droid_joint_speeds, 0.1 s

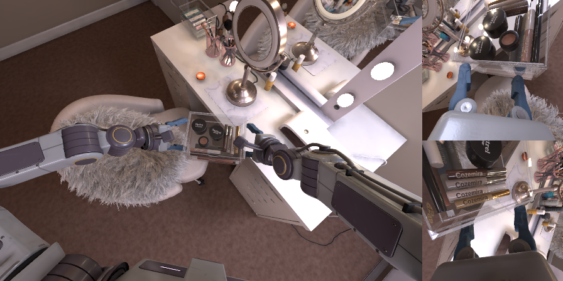R joints 155 -5 12 125 -15 8 94, 418 -71 933, 52 40 -76, 81 5 59, 72. L joints 127 63 47 128 20 0 53, 403 131 933, 47 -66 -59, -81 -5 -58, 72. Torso joints 475. Base. Camera 215 10 1412, 36 6 -93, 17 -98 0

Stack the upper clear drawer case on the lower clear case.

[0.00, 0.02, -0.03, 0.00, -0.01, -0.02, -0.04, 0.00, -0.03, -0.05, 0.01, -0.01, -0.03, 0.03, 0.02, 0.00, 0.000, 0.036, 0.031, -0.04]
